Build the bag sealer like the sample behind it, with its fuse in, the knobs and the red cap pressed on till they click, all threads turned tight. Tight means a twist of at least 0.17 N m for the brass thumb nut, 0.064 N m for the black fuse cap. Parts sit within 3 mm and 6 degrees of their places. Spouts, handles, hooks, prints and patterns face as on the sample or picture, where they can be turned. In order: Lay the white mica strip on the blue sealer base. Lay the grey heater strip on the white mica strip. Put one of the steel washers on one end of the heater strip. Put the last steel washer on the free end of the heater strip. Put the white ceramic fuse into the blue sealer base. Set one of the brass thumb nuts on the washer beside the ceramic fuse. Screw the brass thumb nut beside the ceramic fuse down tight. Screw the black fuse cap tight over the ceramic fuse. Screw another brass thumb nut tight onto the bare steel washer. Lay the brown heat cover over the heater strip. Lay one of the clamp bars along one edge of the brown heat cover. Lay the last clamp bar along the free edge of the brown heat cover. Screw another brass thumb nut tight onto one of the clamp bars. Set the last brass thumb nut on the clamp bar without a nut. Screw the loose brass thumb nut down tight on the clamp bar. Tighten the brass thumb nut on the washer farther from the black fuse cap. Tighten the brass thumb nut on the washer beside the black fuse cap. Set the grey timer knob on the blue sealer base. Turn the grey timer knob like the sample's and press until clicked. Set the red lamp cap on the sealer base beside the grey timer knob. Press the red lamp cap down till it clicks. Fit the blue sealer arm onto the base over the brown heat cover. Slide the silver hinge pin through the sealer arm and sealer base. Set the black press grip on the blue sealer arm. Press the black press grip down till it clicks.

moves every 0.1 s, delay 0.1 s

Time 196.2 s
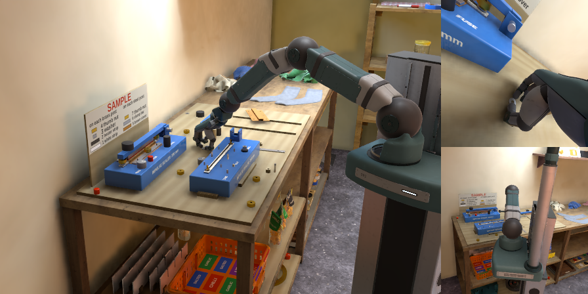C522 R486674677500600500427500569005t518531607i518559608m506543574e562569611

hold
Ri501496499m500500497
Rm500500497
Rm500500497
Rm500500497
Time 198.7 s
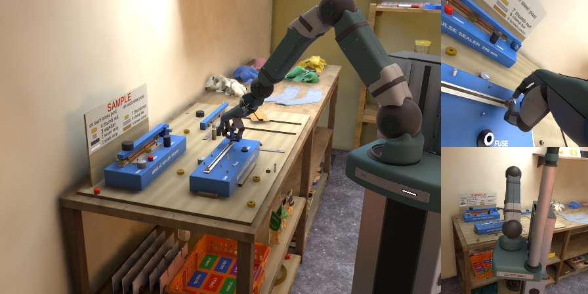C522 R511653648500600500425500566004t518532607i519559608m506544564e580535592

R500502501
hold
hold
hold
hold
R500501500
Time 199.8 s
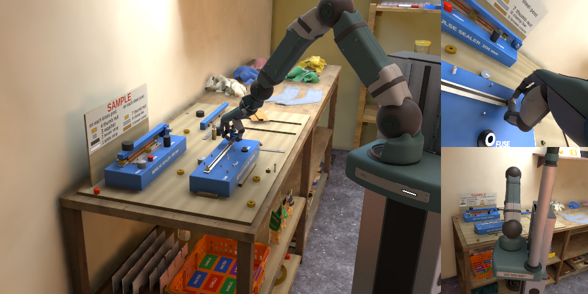C522 R511655649500600500425500566005t518532607i519559608m506545564e579536593

hold
R500502500
R500504500
R500505500
R500505500
hold
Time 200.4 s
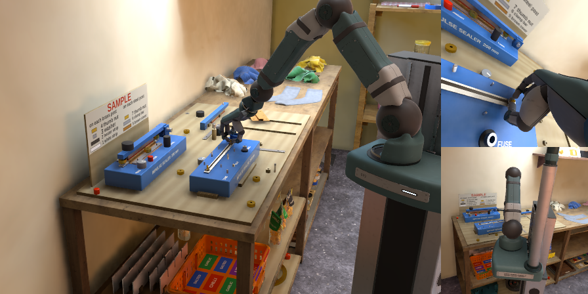C522 R511656649500600500425500566005t518532607i519559608m506545564e578537594

hold
hold
Rt500501500i500498499
Rt500501500i500499500
Rt500498500i500502500
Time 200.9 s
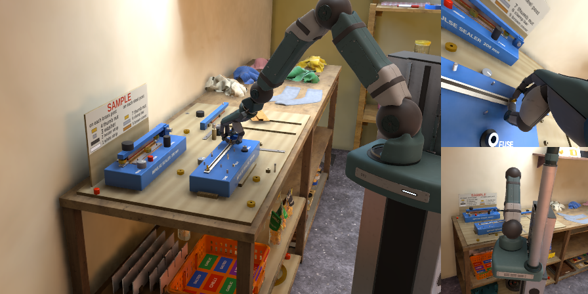C522 R511657649500600500425500566005t518532607i519559608m506545564e578537594

Rt500495500i500505500
Rt500497500i500505500m500500501
Ri499503500m500499505
Rm500500506
Rm500500506
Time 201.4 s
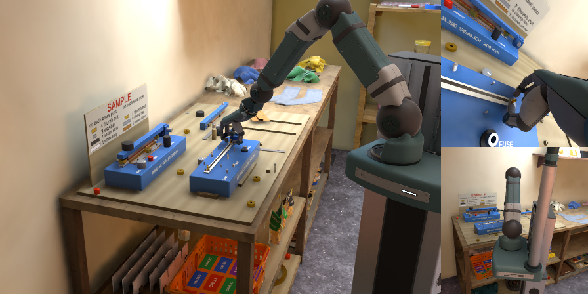C522 R511657649500600500425500566010t518529607i518564608m506544567e578537594

R500497500m500500505
R500492500m500499504
R500481500
R501469499m500500501
R501464499
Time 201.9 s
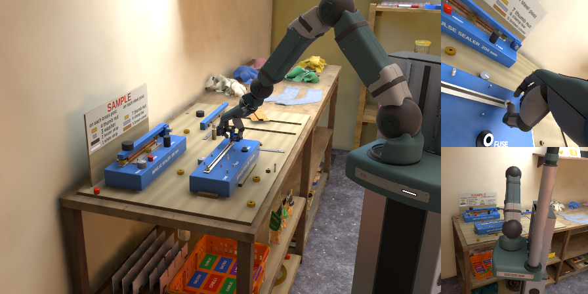C522 R511651649500600500425500566010t518529607i518564608m506543574e579535592

R500467500
R499477500
R500490500
hold
hold
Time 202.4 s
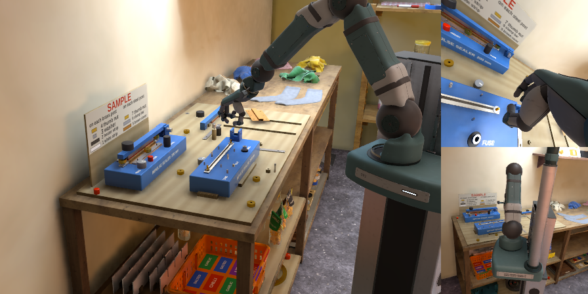C522 R511639648500600500425500566010t518529607i518564608m506543574e585530587

hold
R500500500
R500499500
R500495500
R500491500
R500493500
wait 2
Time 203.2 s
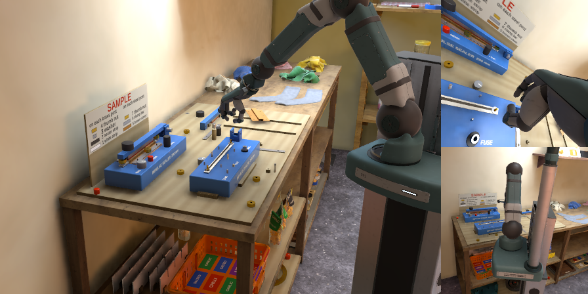C522 R511637648500600500425500566010t518529607i518564608m506543574e586529586

Rt500501499i500501500
Rt513507502i499506503m500500505
Rt534522500i499535510m498511532
Rt544539489i501559502m497554551
Rt534552475i507564486m498598528
Rt508553467i508542480m500596492
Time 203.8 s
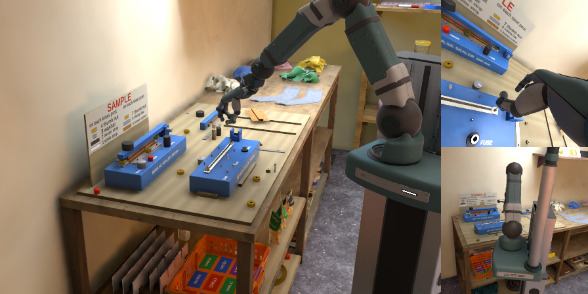C522 R511637649500600500425500566015t552549608i516600618m504557610e586529586

Rt491537476i508519486
Rt495517484i504504496m501511492
Rt495504498i503496504m500490508
Rt496493509i502486513m500448522
Rt487485517i503480516m501405496
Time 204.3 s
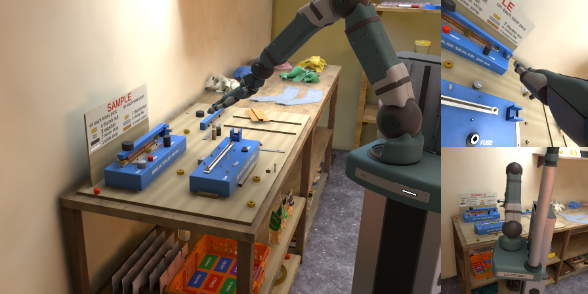C522 R511637649500600500425500566026t562601573i526640600m504645610e586529586

Rt478481517i502479514m501410454
Rt477485510m501448442
Rt485493504i500491505
Rt494497500i500493503m500499488
Rt499497501m500500493
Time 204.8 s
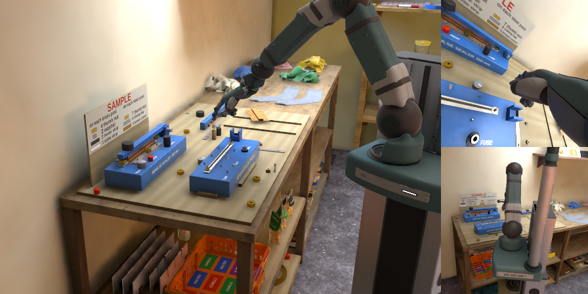C522 R511637649500600500425500566000t534581594i529615619m506539571e586529586

Rt500497501m500501495
hold
hold
hold
B500500503
B500500514
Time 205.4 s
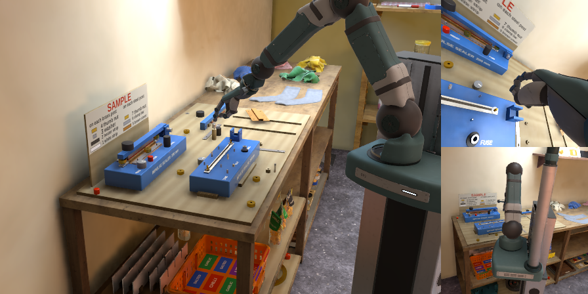C522 R511637649500600500425500566000t533578595i529610621m506540564e586529586

B500500529
R500500499 B500500544
R500500499 B500500556
R499500499 B500500565
B500500571
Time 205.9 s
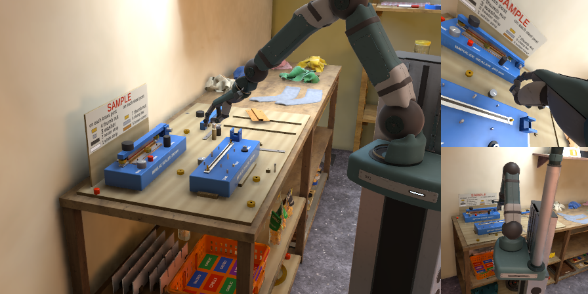C522 R502637634500600500418500557000t533578595i529610621m506540564e584529581

B500500575
B500500575
B500500570
B500500563
B500500552
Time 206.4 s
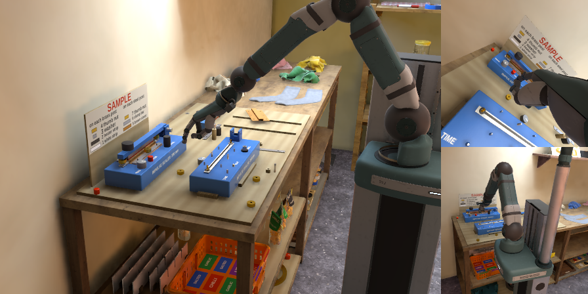C522 R489637597500600500406500533000t533578595i529610621m506540564e582529568

B500500540
R500500500 B500500525
R500500501 B500500511
hold
hold
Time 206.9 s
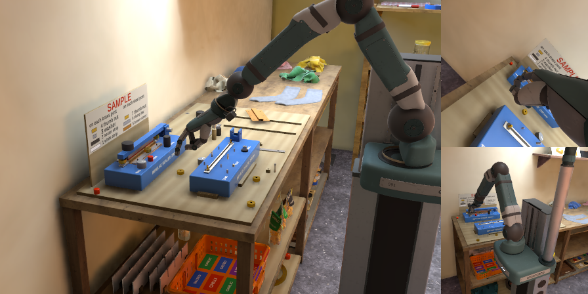C522 R486637579500600500402500521000t533578595i529610621m506540564e582529562

hold
R503500484500497500500
R505500468500494500500
R507500455500491500500
R509500448500490500500
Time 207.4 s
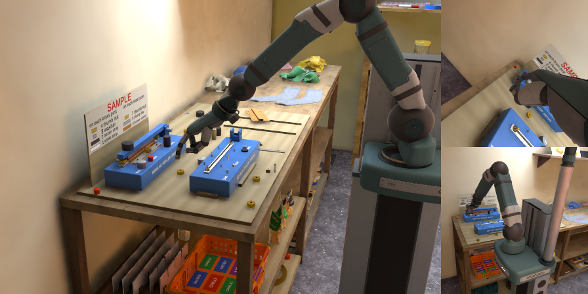C522 R487637571500600500401500515000t533578595i529610621m506540564e583528560

R509500444500489500500
R509500442500488500500
R509500442500488500500
R509500442499488500500
R509500442499488500500
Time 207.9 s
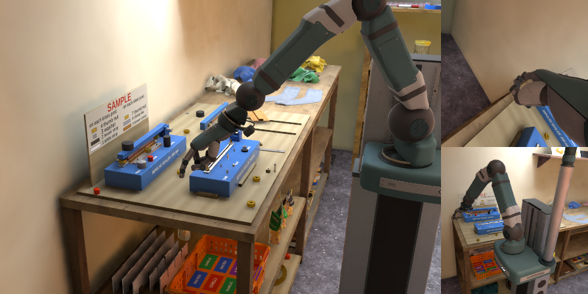C522 R492637542499600501400499494000t533578595i529610621m506540564e587526552

R509500443499488499500
R510500442500488499500
R510500442499488500500
R510500442499489500500
R509500442499489500500
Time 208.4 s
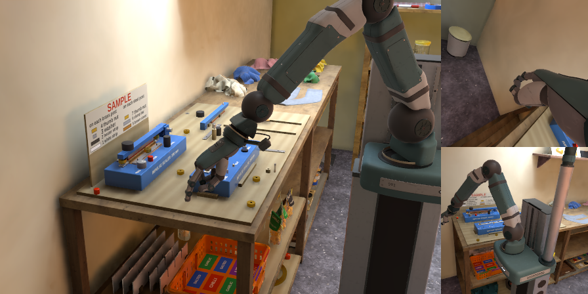C522 R497637513500600501404500472000t533578595i529610621m506540564e588526543

R509500443500489500500
R510500444500489500500
R509500451500491500500
R507499462499493500500
R504500478
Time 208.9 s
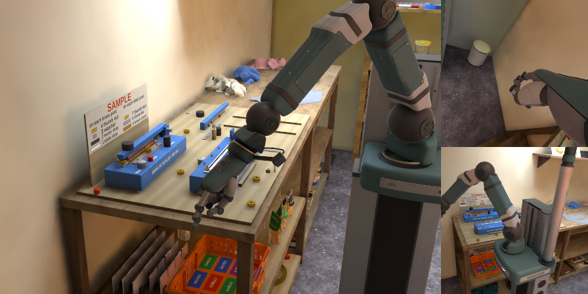C522 R501637486500600501411500455000t533578595i529610621m506540564e587529534

hold
hold
hold
hold
B496500501
B489500501
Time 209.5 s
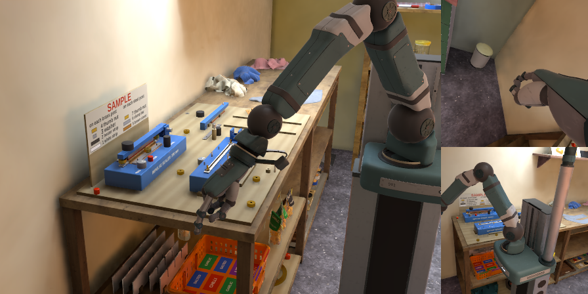C522 R502637483500600500412500453000t533578595i529610621m506540564e586529532

B481500500
B473500500
R500499501 B466500500
B459500500
B452500499
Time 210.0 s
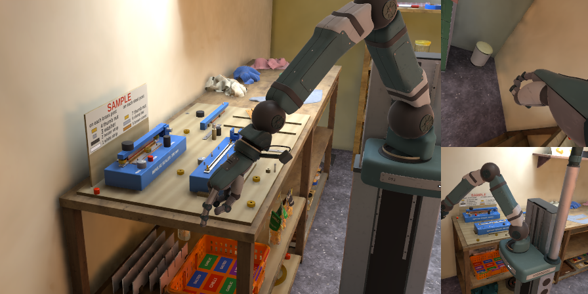C522 R505637493500600500412500453000t533578595i529610621m506540564e590529542

B446500499
B441500500
B436500500
B433500500
B430500500
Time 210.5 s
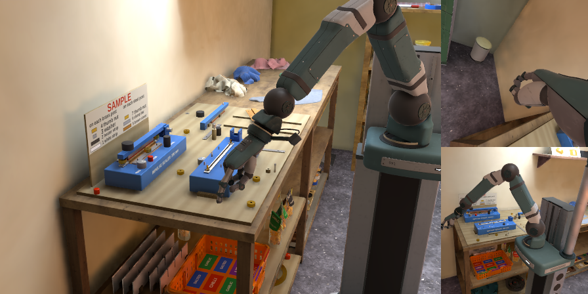C522 R514637521500600500412500453000t533578595i529610621m506540564e599529570

B429500500
B427500499
B427500499
B428500500
B428500500
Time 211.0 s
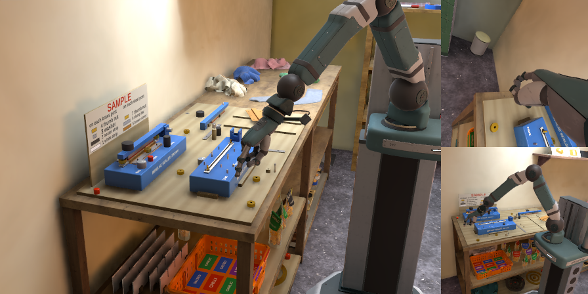C522 R526637557500600500411500454000t533578595i529610621m506540564e611529606

B431500500
B435500500
B439500500
B444500499
B449500499
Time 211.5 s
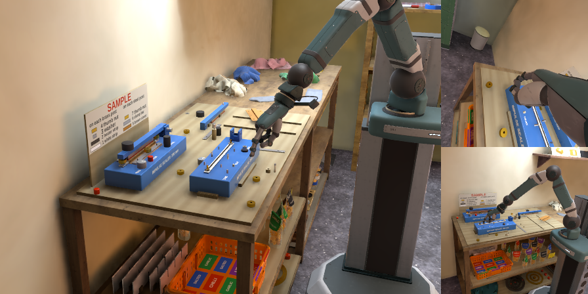C522 R538637591500600500411500454000t533578595i529610621m506540564e623529640

B455500500
B462500500
B469500500
B476500500
B485500500
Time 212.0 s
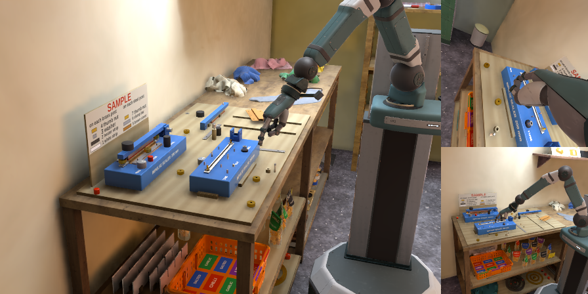C522 R545637613500600500411500454000t533578595i529610621m506540564e630529662

B493500500
B498500497
B500500489
B500500478
R500500501 B500500467
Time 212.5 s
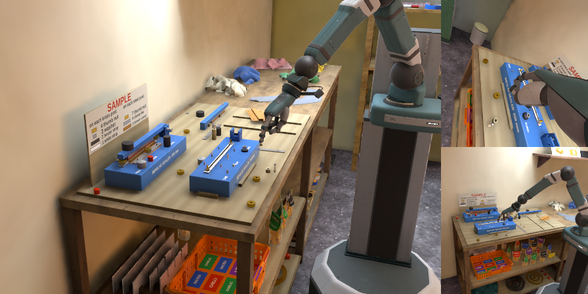C522 R545637618500600500411500455000t533578595i529610621m506540564e631529666

B500500457
R499500501 B500500448
B500500441
B500500434
B500500428
